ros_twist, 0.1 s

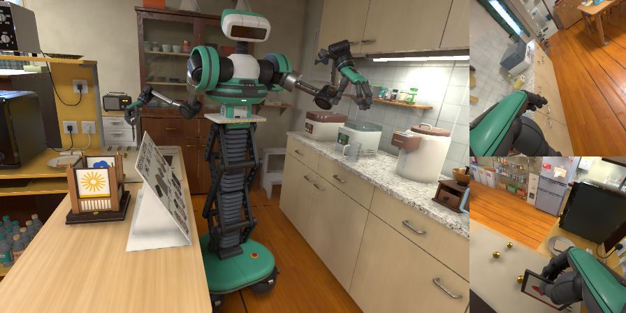R -405 -470 1035, 36 -7 -93, -17 -99 0, 0, tips 15 39 125, 23 55 125, 6 54 126, -10 43 56, -22 42 51. L 535 167 1268, 0 0 -100, -100 0 0, 96, tips 15 12 123, 21 -106 124, 4 -106 125, -13 -107 122, -28 -104 102. Base. Camera 1200 -677 1367, -83 46 -32, 47 88 6

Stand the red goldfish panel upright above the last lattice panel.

right_twist: {linear: {x: 0.198, y: -0.094, z: 0.085}, angular: {x: -0.02, y: 0.01, z: 0.24}}
right_gripper: {position: 0.000}
right_thumb: {thumb_x: 0.000, thumb_y: 0.000, thumb_z: 0.000}
right_index: {index_x: 0.000, index_y: 0.000, index_z: 0.000}
right_middle: {middle_x: 0.000, middle_y: 0.000, middle_z: 0.000}
right_ring: {ring_x: 0.000, ring_y: 0.000, ring_z: 0.000}
right_little: {little_x: 0.000, little_y: 0.000, little_z: 0.000}
left_twist: {linear: {x: 0.000, y: 0.000, z: 0.000}, angular: {x: 0.00, y: 0.00, z: 0.00}}
left_gripper: {position: 0.096}
left_thumb: {thumb_x: 0.000, thumb_y: 0.000, thumb_z: 0.000}
left_index: {index_x: 0.000, index_y: 0.000, index_z: 0.000}
left_middle: {middle_x: 0.000, middle_y: 0.000, middle_z: 0.000}
left_ring: {ring_x: 0.000, ring_y: 0.000, ring_z: 0.000}
left_little: {little_x: 0.000, little_y: 0.000, little_z: 0.000}
cmd_vel: {linear: {x: 0.000, y: 0.000}, angular: {z: 0.00}}
